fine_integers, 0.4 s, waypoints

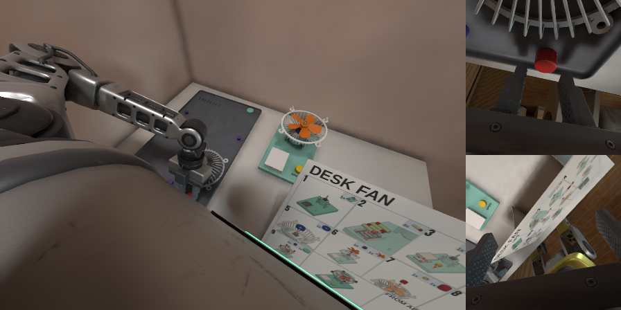R 325 -270 455, 0 0 -100, -58 -82 0, 110. L 162 240 40, -45 -4 -89, 9 -100 0, 35. Base. Head 32 57. Camera 99 37 513, 46 29 -84, 53 -85 0
32527,-27019,45546,-29920,9544,-14,11000,16242,23978,3997,30289,1398,-7237,3535,0,0,0,5596,9973

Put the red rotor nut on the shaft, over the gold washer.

32521,-27041,45587,-29917,9538,-25,11000,16245,23925,2471,30289,1387,-7204,3535,-1,0,0,5596,9970
